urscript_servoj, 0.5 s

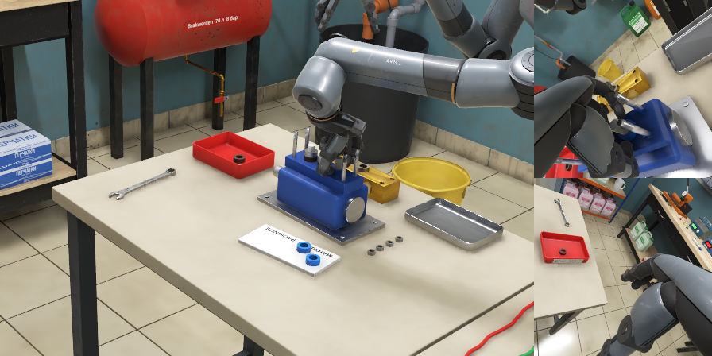R joints 9 10 -18 135 -1 -106 22, 480 -174 263, 0 0 -100, 100 0 0, 96, tips 17 -13 122, 29 106 123, 6 107 125, -18 107 121. L joints 33 57 -38 91 103 -84 -98, 512 242 104, 11 -8 -99, 53 85 -1, 19, tips 17 -21 108, 26 -70 109, 6 -44 74, -13 -40 66. Torso joints 738. Base. Camera 634 1745 787, 0 -90 -43, -100 -3 5
servoj([0.1652, 0.1675, -0.3057, 2.3568, -0.0260, -1.8528, 0.3815]) # right
rq_move(0) # right
set_thumb([0.017, -0.013, 0.122]) # right
set_index([0.029, 0.106, 0.123]) # right
set_middle([0.006, 0.107, 0.125]) # right
set_ring([-0.018, 0.107, 0.121]) # right
servoj([0.5776, 0.9916, -0.6608, 1.5889, 1.7904, -1.4618, -1.7072]) # left
rq_move(204) # left
set_thumb([0.017, -0.021, 0.108]) # left
set_index([0.026, -0.070, 0.109]) # left
set_middle([0.006, -0.044, 0.074]) # left
set_ring([-0.013, -0.040, 0.066]) # left
set_torso([0.738])
set_base([0.000, 0.000, 0.0000])

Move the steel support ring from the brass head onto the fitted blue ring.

servoj([0.1641, 0.1678, -0.3044, 2.3560, -0.0250, -1.8510, 0.3807]) # right
servoj([0.5998, 1.0587, -0.6249, 1.7856, 1.8406, -1.4626, -1.5310]) # left
set_thumb([0.017, -0.022, 0.108]) # left
set_ring([-0.013, -0.041, 0.066]) # left
